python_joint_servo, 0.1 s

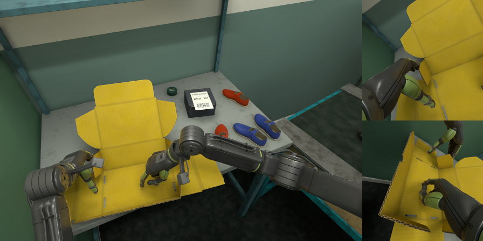R joints 52 4 -54 83 47 -76 -1, 492 91 15, -4 -4 -100, 51 86 -5, 0, tips 33 78 95, 28 109 122, 6 40 64, -10 38 59, -22 37 55. L joints 36 30 -9 89 42 -78 7, 594 279 62, 7 -20 -98, -99 11 -9, 96, tips 15 12 123, 23 -106 124, 4 -106 125, -13 -107 122, -28 -104 102. Torso joints 359. Base. Camera 150 196 657, 63 -33 -71, -46 -89 1
right.servo_j([0.901, 0.077, -0.945, 1.447, 0.813, -1.326, -0.025])
right.gripper.move(0.000)
right.move_thumb(0.033, 0.078, 0.095)
right.move_index(0.028, 0.109, 0.122)
right.move_middle(0.006, 0.040, 0.064)
right.move_ring(-0.010, 0.038, 0.059)
right.move_little(-0.022, 0.037, 0.055)
left.servo_j([0.634, 0.518, -0.164, 1.560, 0.730, -1.358, 0.123])
left.gripper.move(0.096)
left.move_thumb(0.015, 0.012, 0.123)
left.move_index(0.023, -0.106, 0.124)
left.move_middle(0.004, -0.106, 0.125)
left.move_ring(-0.013, -0.107, 0.122)
left.move_little(-0.028, -0.104, 0.102)
torso.move(0.359)
base.move(0.000, 0.000, 0.000)

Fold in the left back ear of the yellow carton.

right.servo_j([0.907, 0.066, -0.959, 1.419, 0.810, -1.343, -0.027])
right.move_index(0.029, 0.107, 0.122)
right.move_ring(-0.010, 0.037, 0.060)
left.servo_j([0.575, 0.485, -0.121, 1.594, 0.651, -1.299, 0.238])
left.move_thumb(0.016, 0.012, 0.123)
left.move_index(0.023, -0.108, 0.123)
left.move_middle(0.004, -0.107, 0.125)
